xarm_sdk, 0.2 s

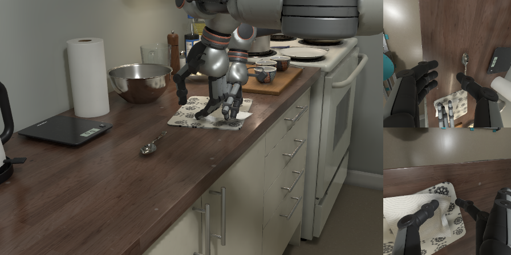R 652 -8 38, 2 31 -95, 5 95 31, 32, tips 0 -26 145, 23 99 132, 0 24 147, -23 102 129. L 636 278 153, 34 -2 -94, 94 -6 34, 37, tips 0 28 144, 23 -26 147, 0 -26 147, -23 -26 146. Base. Camera 225 1188 465, 39 -85 -35, -91 -41 -2
right.set_servo_cartesian([652.2, -7.9, 38.3, 162.0, 0.1, 177.0])
right.set_gripper_position(216)
right.move_thumb(0.0, -25.9, 144.8)
right.move_index(23.0, 99.0, 132.4)
right.move_middle(0.0, 23.8, 146.6)
right.move_ring(-23.0, 102.5, 129.4)
left.set_servo_cartesian([635.7, 278.5, 153.3, 160.3, -0.1, 86.7])
left.set_gripper_position(247)
left.move_thumb(0.0, 27.9, 144.4)
left.move_index(23.0, -26.4, 147.1)
left.move_middle(0.0, -26.4, 147.1)
left.move_ring(-23.0, -26.3, 146.3)
base.move(0.0, 0.0, 0.0)

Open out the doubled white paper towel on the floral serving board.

right.set_servo_cartesian([652.2, -7.8, 35.3, 161.9, 0.1, 177.0])
right.set_gripper_position(218)
right.move_thumb(0.0, -26.1, 144.7)
right.move_index(23.0, 102.7, 128.7)
right.move_middle(0.0, 23.9, 146.5)
right.move_ring(-23.0, 102.7, 129.3)
left.set_servo_cartesian([635.8, 278.2, 153.3, 160.3, -0.2, 86.7])
left.set_gripper_position(244)
left.move_thumb(0.0, 27.5, 144.3)
left.move_index(23.0, -26.3, 147.2)
left.move_middle(0.0, -26.3, 147.2)
left.move_ring(-23.0, -26.1, 146.3)
base.move(0.0, 0.2, 0.0)
